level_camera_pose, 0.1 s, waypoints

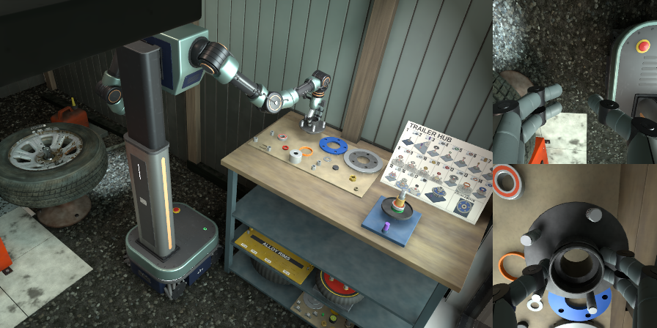R 401 1076 1745, 0 100 1, 60 -1 80, 51, tips 0 -33 145, 12 35 147, -12 34 146. L -519 1434 1867, -11 99 6, 73 12 -67, 30, tips 0 24 145, 12 -23 147, -12 -23 147. Base. Camera 2028, 4 62 79, 100 -6 0
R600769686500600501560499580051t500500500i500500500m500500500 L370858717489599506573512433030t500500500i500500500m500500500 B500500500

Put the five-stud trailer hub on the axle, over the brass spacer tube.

R606758671500600500559500581036t500539483i500467490m500468490 L370859717489599506573513433030
